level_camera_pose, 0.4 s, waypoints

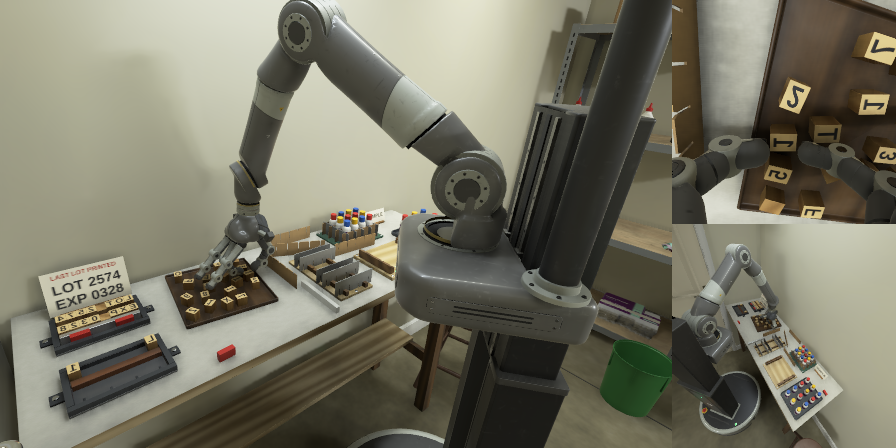R -219 542 898, -4 100 -4, -71 -6 -70, 25, tips 0 -25 158, 30 124 157, 0 23 160, -30 125 157. Base. Camera 571, 2 39 92, 100 -6 0
R445635475496600496429494430025t500500500i500500500m500500500r500500500 B500500500

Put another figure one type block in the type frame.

R445635475496600496429494430015t500505500i500500501m500495500
